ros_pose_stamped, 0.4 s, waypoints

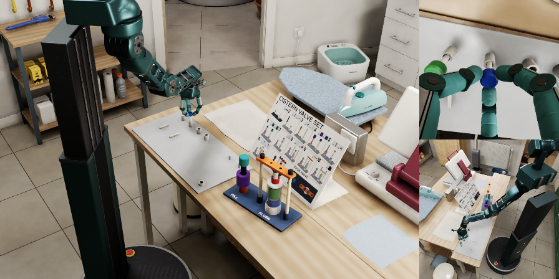R 180 510 87, 0 0 -100, 41 -91 0, 19, tips 0 -18 153, 15 9 154, -15 9 154. Base. Camera 620 -1556 1431, -14 80 -58, 99 16 -1
pose: {position: {x: 0.1803, y: 0.5095, z: 0.0865}, orientation: {x: -0.977, y: -0.211, z: 0.002, w: 0.000}}
gripper: {position: 0.0187}
thumb: {thumb_x: 0.0000, thumb_y: -0.0178, thumb_z: 0.1530}
index: {index_x: 0.0154, index_y: 0.0089, index_z: 0.1536}
middle: {middle_x: -0.0151, middle_y: 0.0087, middle_z: 0.1536}
base: {forward: 0.0000, left: 0.0000, turn_left: 0.000}

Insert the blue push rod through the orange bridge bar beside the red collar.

pose: {position: {x: 0.1838, y: 0.5061, z: 0.1163}, orientation: {x: -0.978, y: -0.211, z: -0.002, w: 0.000}}
gripper: {position: 0.0018}
thumb: {thumb_x: 0.0000, thumb_y: -0.0076, thumb_z: 0.1471}
index: {index_x: 0.0012, index_y: 0.0008, index_z: 0.1447}
middle: {middle_x: -0.0009, middle_y: 0.0006, middle_z: 0.1447}
